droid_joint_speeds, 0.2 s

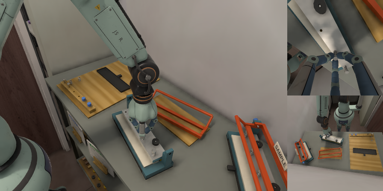R joints 22 24 119 1 31 49, 386 -166 92, 0 -3 -100, 31 -95 3, 9, tips 0 -11 146, 11 7 146, -11 7 146. Torso joints 304. Base. Camera 97 -504 614, 50 59 -63, 77 -63 3

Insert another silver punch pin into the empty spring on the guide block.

[0.00, 0.01, 0.00, 0.00, -0.01, 0.00, 1.00, 0.000, 0.000, 0.000, 0.000, 0.000, 0.000, 0.000, 0.000, 0.000, 0.000, 0.000, 0.000, 0.00]
